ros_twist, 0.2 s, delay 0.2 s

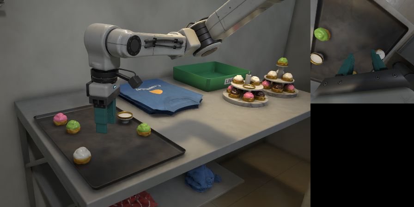R 702 270 87, -1 -1 -100, -45 89 0, 51. Base. Camera 196 719 410, 57 -74 -36, -78 -62 5

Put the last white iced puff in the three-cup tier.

twist: {linear: {x: 0.008, y: 0.091, z: -0.069}, angular: {x: 0.00, y: 0.00, z: 0.00}}
gripper: {position: 0.051}
cmd_vel: {linear: {x: 0.000, y: 0.000}, angular: {z: 0.00}}
